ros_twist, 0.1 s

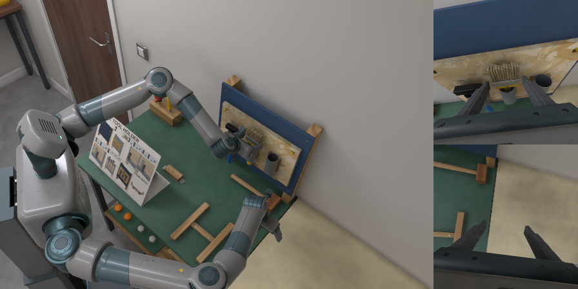R 768 -256 1076, 34 -1 -94, 47 -86 18, 101. L 834 110 1189, 71 41 -57, 50 -87 0, 86. Base. Camera 287 -787 2423, 25 58 -78, 94 -33 6

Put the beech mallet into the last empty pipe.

right_twist: {linear: {x: -0.061, y: -0.004, z: 0.004}, angular: {x: 0.00, y: 0.00, z: 0.00}}
right_gripper: {position: 0.101}
left_twist: {linear: {x: -0.145, y: -0.062, z: 0.088}, angular: {x: 0.00, y: 0.00, z: 0.00}}
left_gripper: {position: 0.086}
cmd_vel: {linear: {x: 0.000, y: 0.000}, angular: {z: 0.00}}
